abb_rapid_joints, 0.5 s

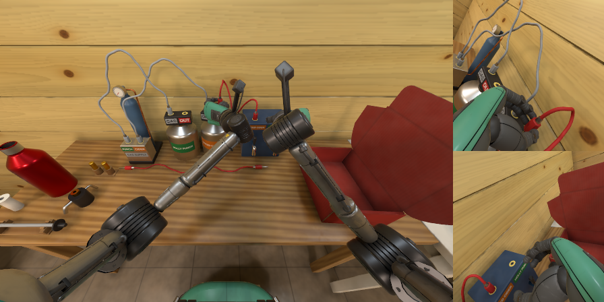R joints 37 23 -35 130 -20 -107 119, 528 -158 280, 82 22 -54, 26 -97 0, 46, tips 15 16 124, 24 77 125, 6 78 125, -10 40 66, -22 39 60. L joints 48 -2 -45 82 -45 -82 147, 674 26 258, 96 -19 -23, -19 -98 -1, 13, tips 15 -33 124, 24 -61 125, 6 -61 125, -10 -43 56, -22 -42 51. Torso joints 267. Base. Head 0 38. Camera 130 0 525, 72 0 -69, 0 -100 0
T_ROB_R: MoveAbsJ [36.9,22.9,-35.4,129.6,-20.3,-107.3,119.2], vmax, fine, tool0;
T_ROB_R: g_MoveTo 46.0;
T_ROB_R: Set_thumb [15.5,16.4,124.3];
T_ROB_R: Set_index [23.8,77.0,125.2];
T_ROB_R: Set_middle [6.5,77.8,125.0];
T_ROB_R: Set_ring [-10.1,40.4,65.9];
T_ROB_R: Set_little [-21.6,38.8,59.8];
T_ROB_L: MoveAbsJ [48.4,-1.7,-45.5,81.7,-45.1,-81.8,147.2], vmax, fine, tool0;
T_ROB_L: g_MoveTo 12.6;
T_ROB_L: Set_thumb [15.1,-33.3,123.9];
T_ROB_L: Set_index [23.6,-61.0,125.2];
T_ROB_L: Set_middle [5.9,-60.8,124.8];
T_ROB_L: Set_ring [-9.9,-43.2,55.8];
T_ROB_L: Set_little [-21.7,-42.2,51.1];
Set_torso [266.7];
Set_base [0.0,0.0,0.0];
Set_head [0.0,38.0];

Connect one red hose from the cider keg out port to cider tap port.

T_ROB_R: g_MoveTo 45.5;
T_ROB_R: Set_thumb [15.3,16.5,124.3];
T_ROB_R: Set_index [24.5,76.7,125.1];
T_ROB_R: Set_middle [6.5,78.0,124.9];
T_ROB_R: Set_ring [-10.2,40.4,65.7];
T_ROB_R: Set_little [-21.4,38.8,59.9];
T_ROB_L: MoveAbsJ [47.9,-1.7,-45.7,81.2,-45.5,-81.3,148.1], vmax, fine, tool0;
T_ROB_L: g_MoveTo 0.0;
T_ROB_L: Set_thumb [17.9,-57.3,115.0];
T_ROB_L: Set_index [21.6,-48.5,120.4];
T_ROB_L: Set_middle [5.4,-49.8,120.1];
T_ROB_L: Set_ring [-10.2,-42.6,55.8];
T_ROB_L: Set_little [-21.0,-41.4,50.9];
Set_base [0.1,-0.1,0.0];
Set_head [0.1,38.0];
